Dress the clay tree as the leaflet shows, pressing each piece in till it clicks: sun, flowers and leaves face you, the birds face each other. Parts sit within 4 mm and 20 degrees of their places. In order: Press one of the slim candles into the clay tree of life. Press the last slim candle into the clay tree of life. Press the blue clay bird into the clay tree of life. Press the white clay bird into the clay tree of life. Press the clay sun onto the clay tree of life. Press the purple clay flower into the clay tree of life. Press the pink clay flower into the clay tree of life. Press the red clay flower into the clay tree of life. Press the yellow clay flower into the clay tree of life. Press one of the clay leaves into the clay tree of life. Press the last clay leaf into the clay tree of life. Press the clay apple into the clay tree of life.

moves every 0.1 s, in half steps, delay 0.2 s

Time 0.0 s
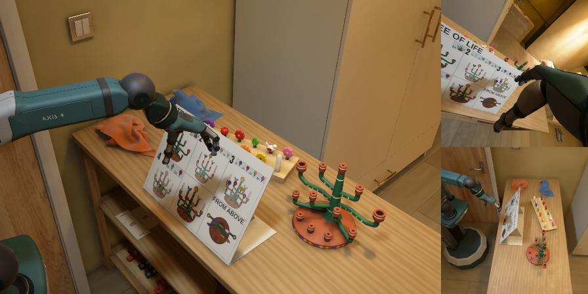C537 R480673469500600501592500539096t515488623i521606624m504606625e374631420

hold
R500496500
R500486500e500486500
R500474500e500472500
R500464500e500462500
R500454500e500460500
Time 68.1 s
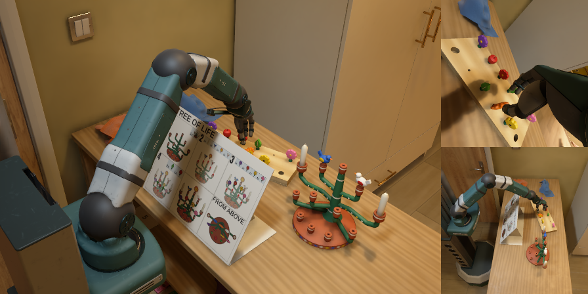C537 R521728564516598488526508596039t515520624i521574625m505573625e472622479

R500500496490470482500
R500500496490468482500
R501502494492470483500
R501502491493470481500
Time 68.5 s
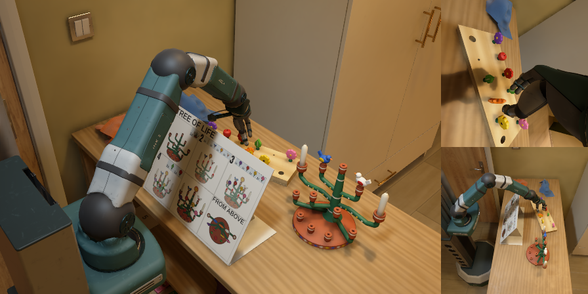C537 R522728563533593486501515599039t515520624i521574625m505574625e472622479

R501502491494472482500
R501500494497482489500
R501500498
hold
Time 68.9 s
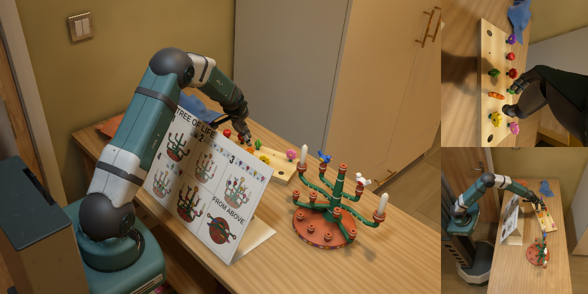C537 R522728562545589489487519597039t515520624i521574625m505574625e471621479

R500500500500500500500
R501504498t500505500i500494500m500495500
R501532498t500511500i500488500m500489500
R503558499t500511500i500488500m500488500
R503562499t500510500i500494500m500493500
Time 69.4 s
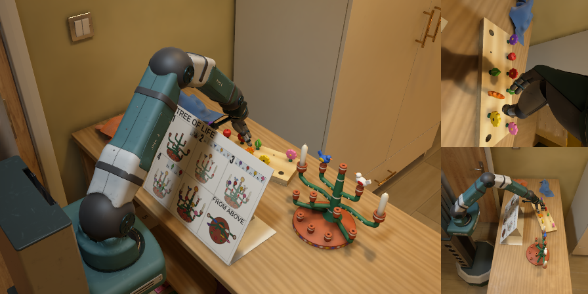C537 R522729561545589489487519597034t515522624i521571626m505571625e472622480

R500548500t500502500i500495500m500495500
R498528499t500502500
R498512499t500499500i500498500m499500500
R500504500t501514496i499491496m500496498
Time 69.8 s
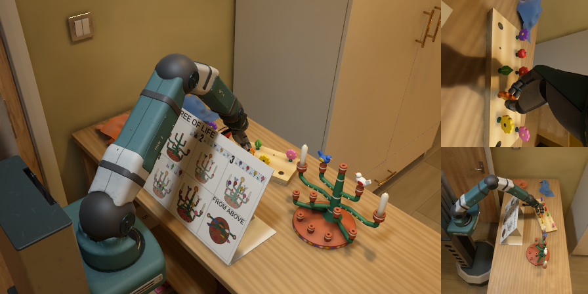C537 R523741561545589489487519597013t515532624i521560626m505560625e474628483

Rt503526490i499483493m500492496
Rt503528488i499481492m501490496
Rt503525489i499482492
Rt503522491i499484493
